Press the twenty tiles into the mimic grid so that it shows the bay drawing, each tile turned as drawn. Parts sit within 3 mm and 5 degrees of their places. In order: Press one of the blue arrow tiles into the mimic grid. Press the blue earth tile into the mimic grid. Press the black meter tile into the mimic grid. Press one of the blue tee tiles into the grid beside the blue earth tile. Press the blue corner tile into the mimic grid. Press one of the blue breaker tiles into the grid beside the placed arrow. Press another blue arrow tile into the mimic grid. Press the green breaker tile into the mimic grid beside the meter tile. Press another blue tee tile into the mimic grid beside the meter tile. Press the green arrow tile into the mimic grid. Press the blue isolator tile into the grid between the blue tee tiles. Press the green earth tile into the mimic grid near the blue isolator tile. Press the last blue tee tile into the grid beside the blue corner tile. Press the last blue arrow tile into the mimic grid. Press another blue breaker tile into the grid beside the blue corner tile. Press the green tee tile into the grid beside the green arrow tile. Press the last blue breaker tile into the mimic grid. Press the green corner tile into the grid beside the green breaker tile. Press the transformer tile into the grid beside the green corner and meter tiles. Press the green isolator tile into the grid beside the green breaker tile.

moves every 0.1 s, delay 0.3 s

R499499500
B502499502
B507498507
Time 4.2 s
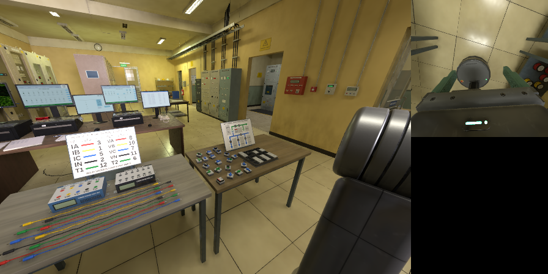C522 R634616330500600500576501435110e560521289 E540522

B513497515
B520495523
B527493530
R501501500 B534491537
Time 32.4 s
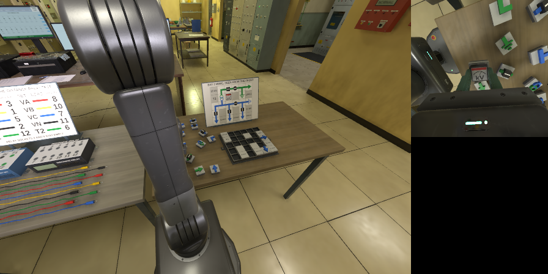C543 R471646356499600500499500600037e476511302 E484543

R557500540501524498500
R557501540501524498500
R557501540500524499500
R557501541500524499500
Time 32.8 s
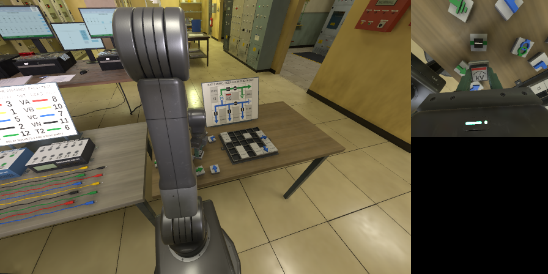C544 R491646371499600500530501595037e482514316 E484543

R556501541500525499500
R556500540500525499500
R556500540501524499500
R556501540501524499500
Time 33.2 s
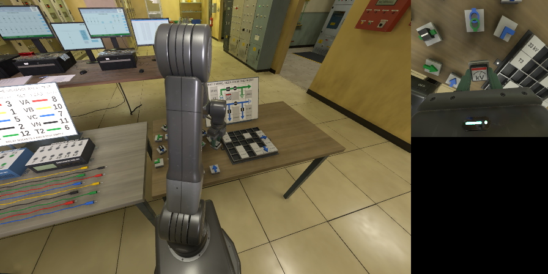C544 R518646391500600500564500577037e491520330 E484543

R554503538501523500500
R551505536500522500500
R541508529500518499500
R529510521501513499500
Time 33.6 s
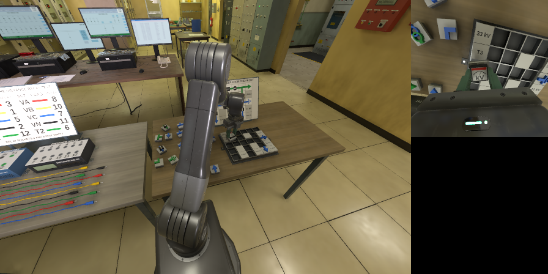C544 R539646406500600500585500553037e503529343 E484543

R516508511501507499500
R507505504
R501503500500501500500
hold
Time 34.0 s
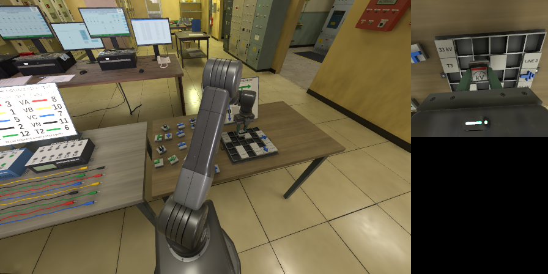C544 R556650419500600500596500528037e513541354 E484543

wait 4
R499498498
hold
hold
R499499499
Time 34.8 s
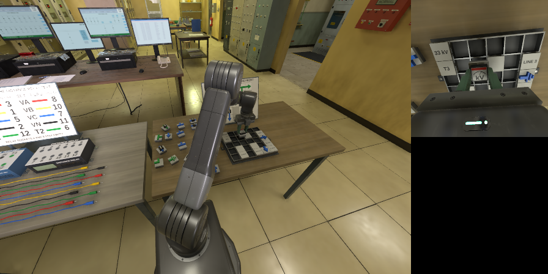C544 R558652420500600500597500526037e514543356 E484543

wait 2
R499502499501500500500
R499507499
R499512499
R499515499
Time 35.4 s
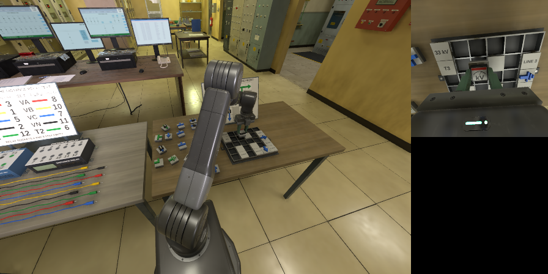C544 R558652420500600500597500526037e514542356 E484543

R499515499
R500512499
R499510499
R499507499501500500510
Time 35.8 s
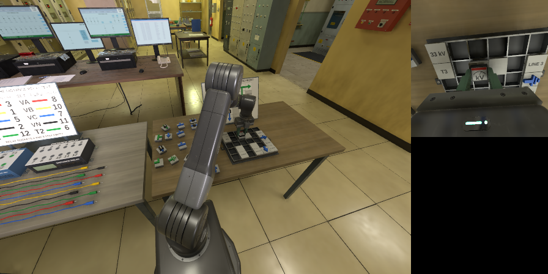C544 R558658420500600500597500526037e515544357 E484543

R499503499500500500508
R499502499500500500500
hold
hold
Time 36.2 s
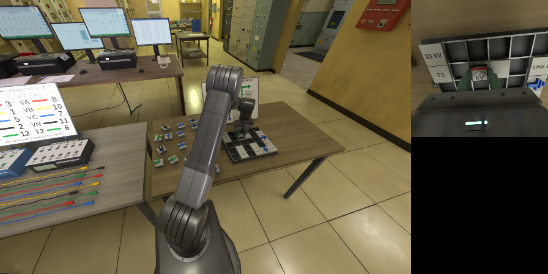C544 R558661420500600501597500526037e515546359 E484543

hold
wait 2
R500493499
R499485499
R496476498
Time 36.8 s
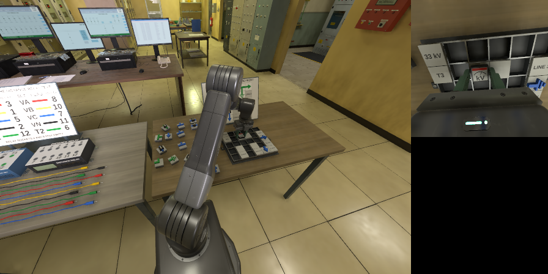C544 R558661420500600501597500526045e515546359 E484543

R489473497500499500478
R477478496
R463486494500498500500
R449493492500497500500
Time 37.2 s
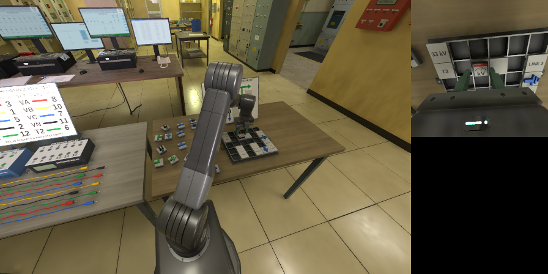C544 R557655420500600501597500526045e514544357 E484543

R441496491500497500500
R438499490500497500500
R437499490500496500500
R437499489500496501500
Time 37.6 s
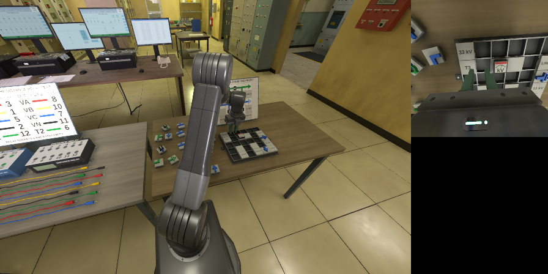C544 R540650417500600501596500529023e506536352 E484543

R437499489500496501500
R437499490500497500500
R436499490500497500500
R437499490500496501500
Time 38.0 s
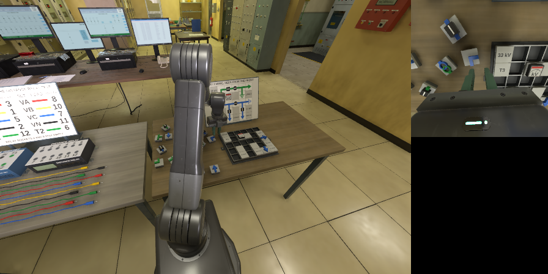C544 R513650413500600501594500534023e492530347 E484543

R438500490500496501500
R439502490500497501500
R442504491500497500500
R453508492
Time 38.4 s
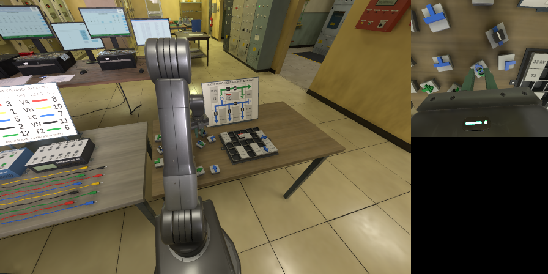C544 R490650409500600500592499538023e480527342 E484543

R466510494500498501500
R482509497
R493506498
R498503499
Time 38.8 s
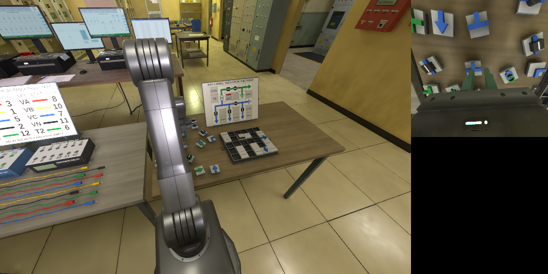C544 R465652405501600500591499542023e468527340 E484543

R500501499
hold
hold
hold
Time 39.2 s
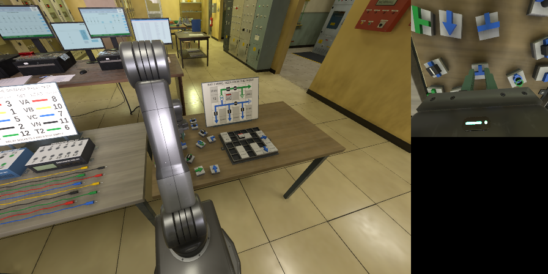C544 R461655405500600500590500543023e466528341 E484543

hold
R501499500
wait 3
R500505499
R501511498
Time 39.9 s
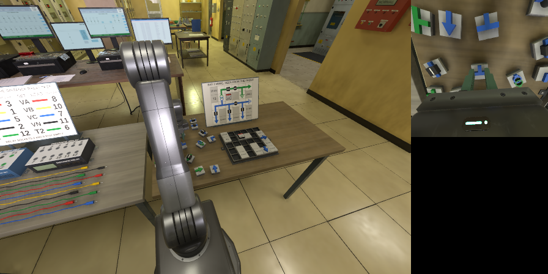C544 R462655405500600500590500543023e466528341 E484543

R501514498
R501513498
R500511499
R500507499500500500477
R500503499
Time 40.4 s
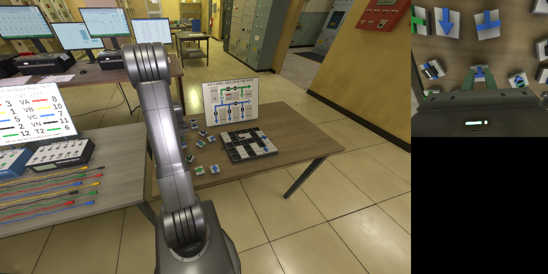C544 R462658405500600500590500543023e465530344 E484543

hold
hold
hold
hold
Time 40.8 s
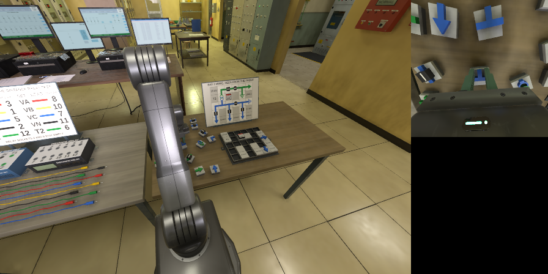C544 R462662404500600500590500543023e464532346 E484543

R500498499
R500492499
R501483499
R505474499500503500500
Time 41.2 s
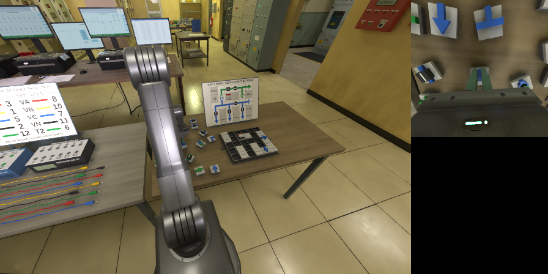C544 R462662404500600500590500543009e464532346 E484543

R510469500500508500500
R521471500500516500500
R532478501500524500500
R543488501500532500500
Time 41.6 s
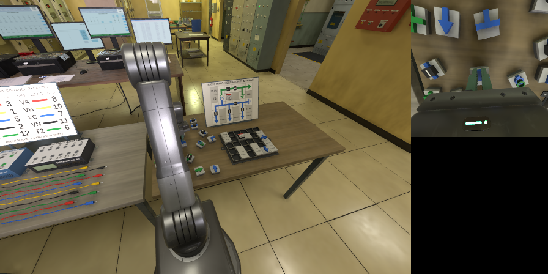C544 R462656404500600500591500541009e466529342 E484543

R549496502500537500500
R551499501500539500500
R551499501500540499500
R551499500500540499500
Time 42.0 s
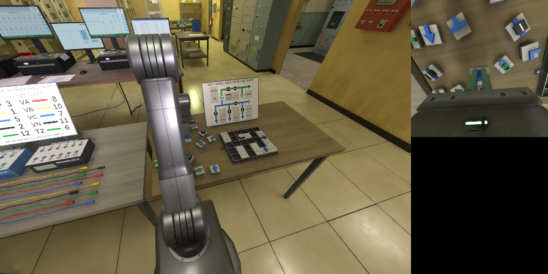C544 R472647405500600500599500516009e473525338 E484543

R551500500500539500500
R552499501500539500500
R551499501500539499500
R551499501500539499500
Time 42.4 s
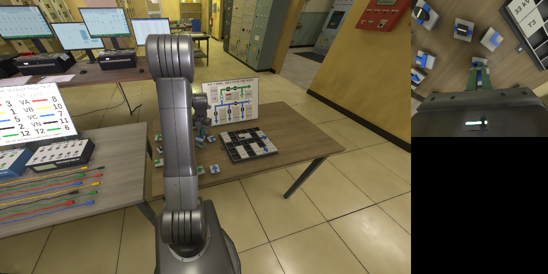C544 R494647406500600500591500459009e483525340 E484543

R551499501500539499500
R551499501501540499500
R551500501501540499500
R551499501500539500500
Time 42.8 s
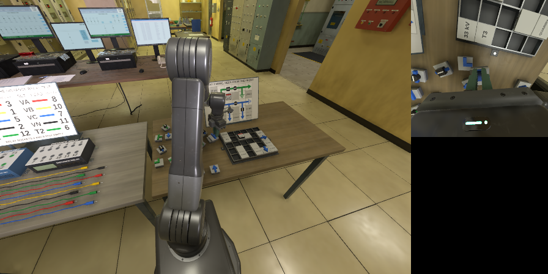C544 R518647407500600500548500412009e493527342 E484543

R550499501500539500500
R550499500500539499500
R550499500500539499500
R551498501501540499500
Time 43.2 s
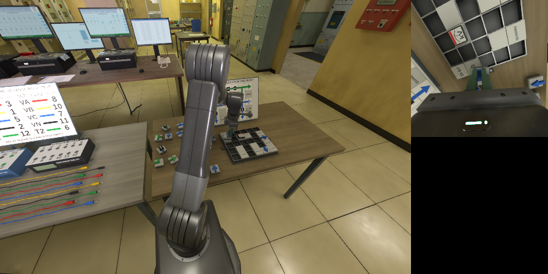C544 R538647408500600500498500400009e504531345 E484543

R551499501501539499500
R549502501500538499500
R545505501500536500500
R537507500501529500500
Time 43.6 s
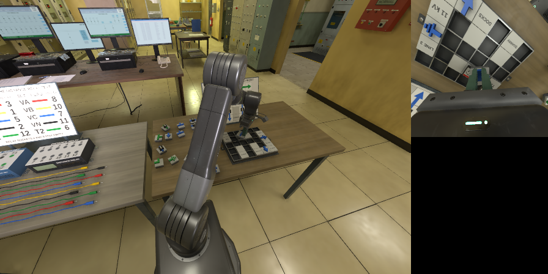C544 R562647409500600500437500422009e515536348 E484543

R527508500501521499500
R515508500500512499500
R505506500500505499500
R501502499500502500500
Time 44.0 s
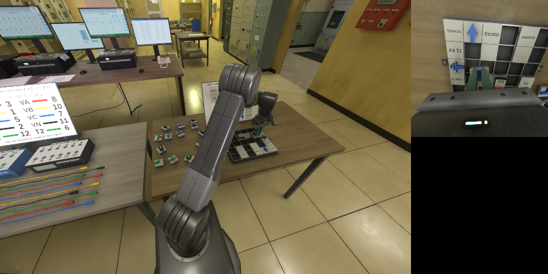C544 R581649410499600500407499463009e526544351 E484543

hold
hold
hold
hold
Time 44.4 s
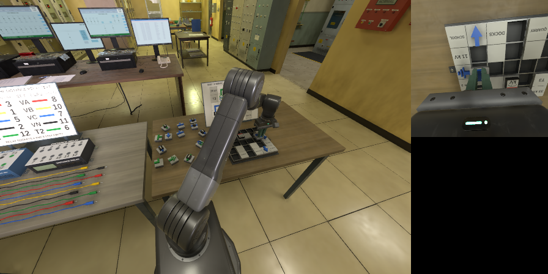C544 R585652411500600500403500474009e529547353 E484543

hold
R498499498
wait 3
R500503500
R500507500501499500500
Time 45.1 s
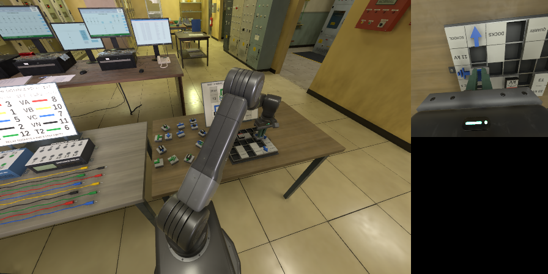C544 R585652410500600500403500474009e529547353 E484543

R500511500
R499513500
R499514499
R499513499
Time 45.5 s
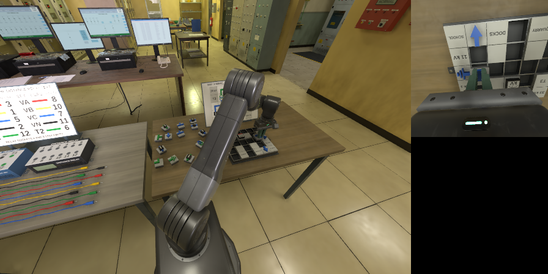C544 R585654411500600500404500474009e529548353 E484543

R500510499
R500507499500500500510
R499503499500500500508
hold
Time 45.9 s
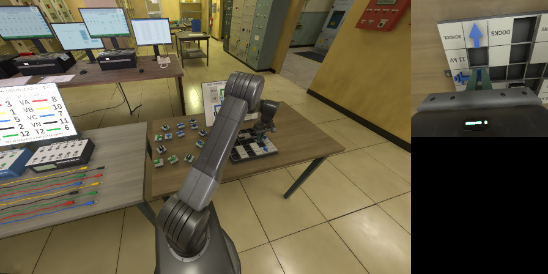C544 R585660411500600500404500474009e530550355 E484543

hold
hold
hold
hold
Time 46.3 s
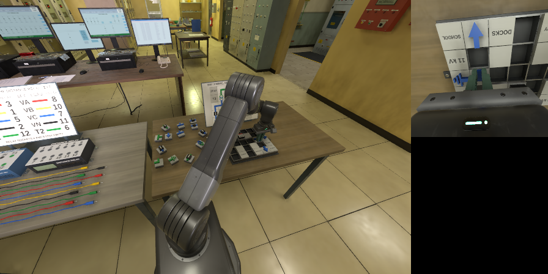C544 R585661411499600500404500474017e531551356 E484543

hold
R499493499
R499485499
R496476499
R489473499500499500506
R475478500
R460486501500498500500
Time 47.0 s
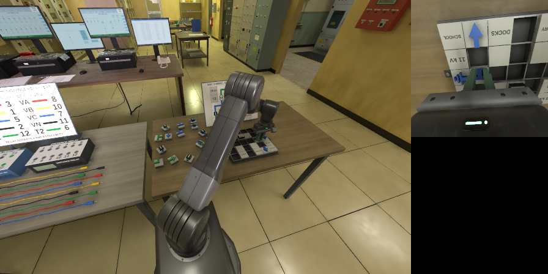C544 R585660411499600500404500474017e530550355 E484543

R446493501500497500500
R438497501500496500500
R434499501500496500500
R433499501500496500500
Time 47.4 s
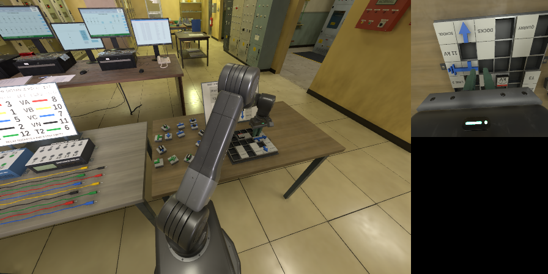C544 R575650411500600500404500472023e523543352 E484543

R432499501500496500500
R433499501500496500500
R435502501500497500500
R439504501500497501500
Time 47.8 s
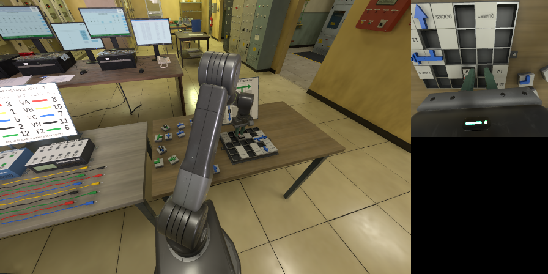C544 R552650412500600500406500467023e508535349 E484543

R450508500500497501500
R463509500
R479509499500499500500
R491506499
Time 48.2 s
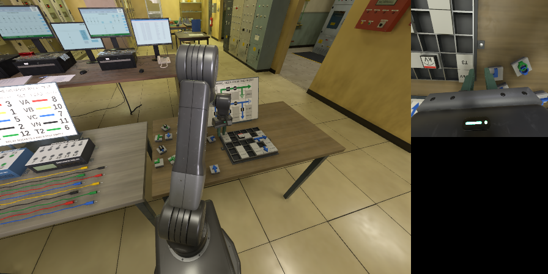C544 R521651412500600500408500462023e495531348 E484543

R498503499
hold
hold
hold
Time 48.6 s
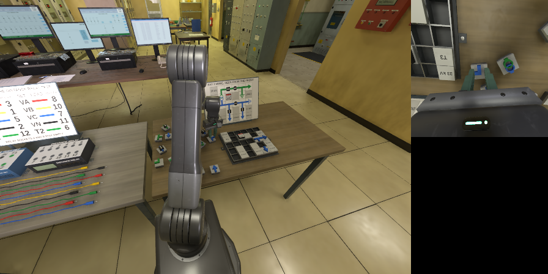C544 R511654412501600500408500460023e490531349 E484543

hold
hold
R500500499
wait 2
R500499499
hold
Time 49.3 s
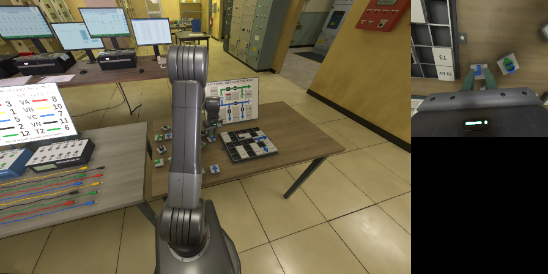C544 R511655412500600500408500460023e490532349 E484543

R500500499
R500504500
R500509500501499500500
R500513500
R500513499
R500510500
R500506499500500501477
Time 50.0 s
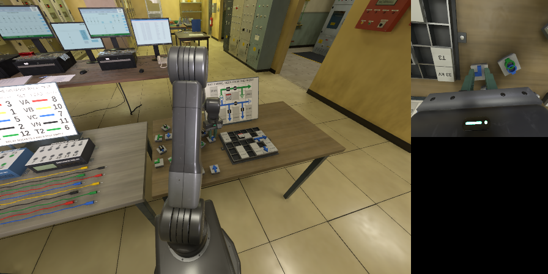C544 R511656413500600500408500460023e490533351 E484543

R500502499
R500500499
hold
hold
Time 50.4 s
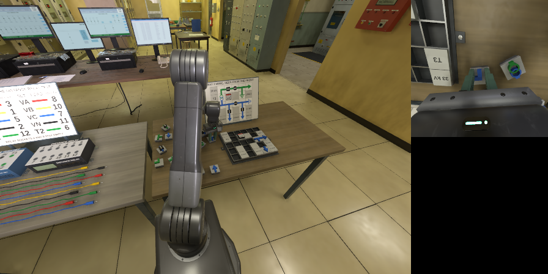C544 R511662413500600500409500459023e490535353 E484543

hold
R499498499
R499492499
R500483499
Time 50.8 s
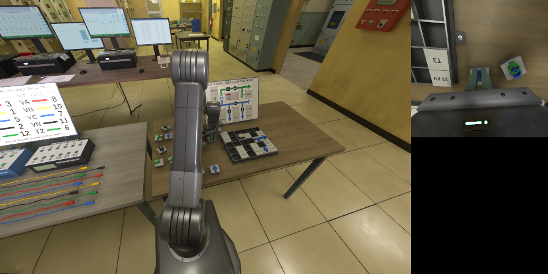C544 R511662413499600500409500459009e490535353 E484543

R505474497500501499500
R511469493500502499500
R523471486500504500500
R534478480500506500500
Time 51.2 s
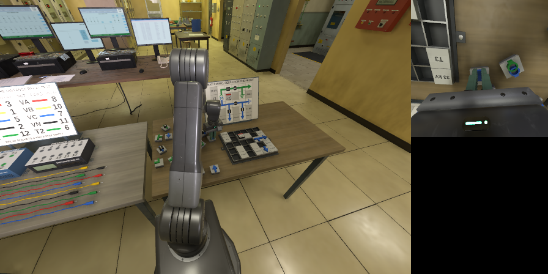C544 R511660413499600501409500459009e490533351 E484543

R544491475500507500500
R547501474500507500500
R540507478499506500500
R530509483499505499500
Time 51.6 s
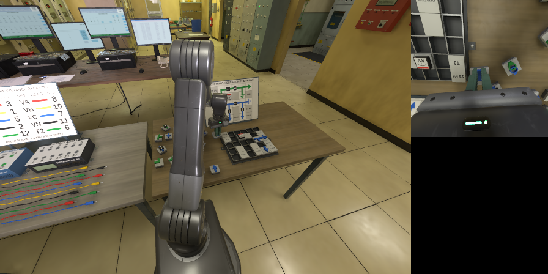C544 R520648408500600501407500464009e494528343 E484543

R517509490500503499500
R507506495
R501502498
hold
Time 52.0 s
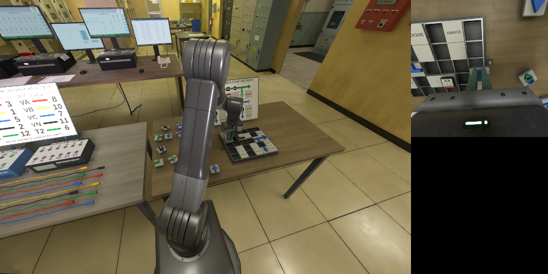C544 R537650399500600500404500473009e502528341 E484543

hold
R499503499
R499508498
R498512498
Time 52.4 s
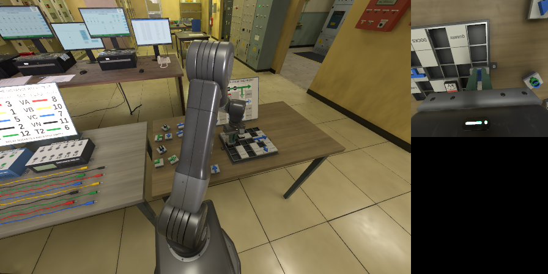C544 R539652398500600500403500474009e504528342 E484543

R499514498
R499514499
R499513499
R499510499
